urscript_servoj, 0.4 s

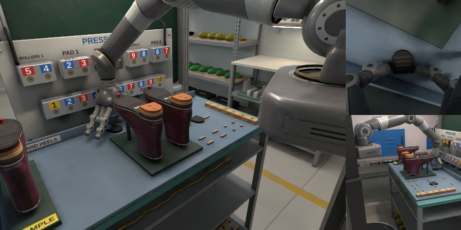R joints 10 72 10 59 -29 59 -105, 763 -55 41, 0 0 -100, -3 100 0, 51, tips 0 -38 160, 30 125 157, 0 36 162, -30 122 159. Torso joints 850. Base. Camera 108 547 479, 47 -78 -42, -86 -51 -2
servoj([0.1675, 1.2510, 0.1800, 1.0307, -0.5001, 1.0243, -1.8347])
rq_move(170)
set_thumb([0.000, -0.038, 0.160])
set_index([0.030, 0.125, 0.157])
set_middle([0.000, 0.036, 0.162])
set_ring([-0.030, 0.122, 0.159])
set_torso([0.850])
set_base([0.000, 0.000, 0.0000])

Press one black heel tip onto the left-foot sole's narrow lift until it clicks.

servoj([0.1648, 1.2826, 0.1791, 1.0091, -0.4990, 1.0115, -1.8298])
rq_move(169)
set_thumb([0.000, -0.039, 0.160])
set_middle([0.000, 0.036, 0.163])
set_ring([-0.030, 0.125, 0.157])
set_base([0.000, 0.000, 0.0001])
